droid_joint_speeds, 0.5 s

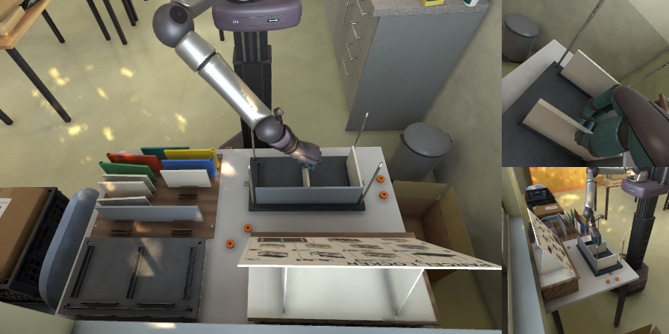R joints 27 95 50 84 -38 24 -77, 494 193 116, 0 4 -100, -1 100 4, 3, tips 15 38 124, 24 56 126, 7 56 125, -10 42 56, -22 42 51. Torso joints 927. Base. Camera 1058 71 917, -57 -6 -82, -3 100 -6

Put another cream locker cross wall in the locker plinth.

[0.00, 0.00, 0.00, 0.00, 0.00, 0.00, 0.00, 0.86, -0.002, -0.034, 0.010, 0.003, 0.024, 0.004, 0.003, 0.020, 0.006, 0.000, 0.000, 0.000, 0.000, 0.000, 0.000, 0.000, 0.000, 0.000, 0.000]
